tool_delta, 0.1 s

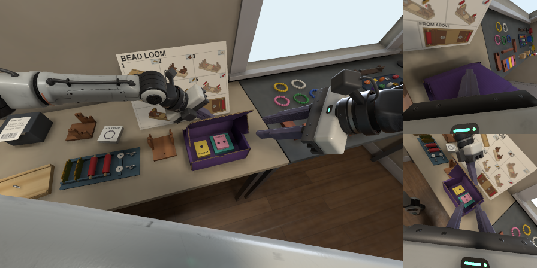R 171 327 255, -47 76 45, 48 -21 85, 36. L 38 430 377, 59 75 30, 77 -63 9, 0. Base. Head 8 55. Camera 1355, 0 81 58, 100 0 0

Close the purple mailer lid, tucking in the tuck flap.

R514498499505504482500 L500499501500500500503
